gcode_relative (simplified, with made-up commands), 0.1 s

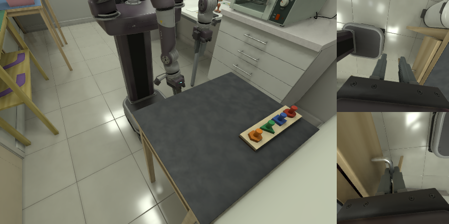R 441 -13 697, 24 12 -96, -97 -1 -25, 10. L 328 187 848, -1 0 -100, 100 0 -1, 32. Base. Camera 922 -390 1256, -56 37 -74, 53 85 2

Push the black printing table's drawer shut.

T1 G91 G1 X2.7 Y0.1 Z0.0 A0.0 B0.0 C0.0 S0.1
